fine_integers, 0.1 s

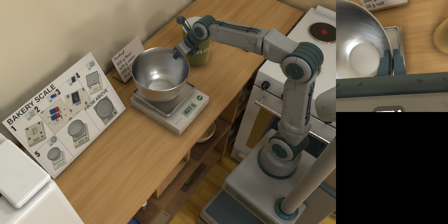R 598 46 224, 48 10 -87, 6 -100 -7, 6. Camera -37 769 1182, 40 -42 -82, -73 -69 0
59784,4570,22435,-29544,-642,-7689,599

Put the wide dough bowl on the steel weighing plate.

59900,2267,20637,-29434,-306,-7598,21
